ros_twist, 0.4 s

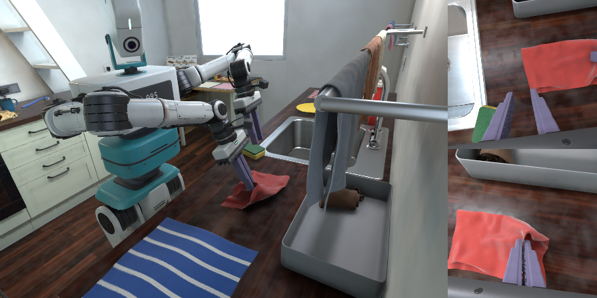R 491 37 977, 37 13 -92, 8 -99 -11, 3. L 417 229 1044, 25 1 -97, 4 -100 0, 32. Base. Camera 823 -566 1444, -52 73 -44, 83 55 -6

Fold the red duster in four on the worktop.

right_twist: {linear: {x: -0.007, y: -0.011, z: -0.028}, angular: {x: -0.06, y: 0.06, z: -0.02}}
right_gripper: {position: 0.004}
left_twist: {linear: {x: 0.000, y: 0.000, z: 0.000}, angular: {x: 0.00, y: 0.00, z: 0.00}}
left_gripper: {position: 0.032}
cmd_vel: {linear: {x: 0.000, y: 0.000}, angular: {z: 0.000}}
